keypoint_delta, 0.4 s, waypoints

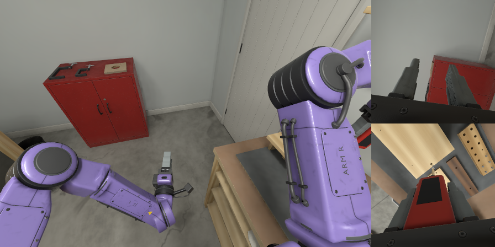R 530 330 297, 0 100 0, 98 0 -21, 46. L -74 528 352, 0 -2 100, 0 100 2, 44. Base. Head -15 43. Camera 656, 0 68 73, 100 0 0

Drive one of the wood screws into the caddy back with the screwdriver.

R496504502510500500490500500 L501500500499500500499500500 B500500500 E501501
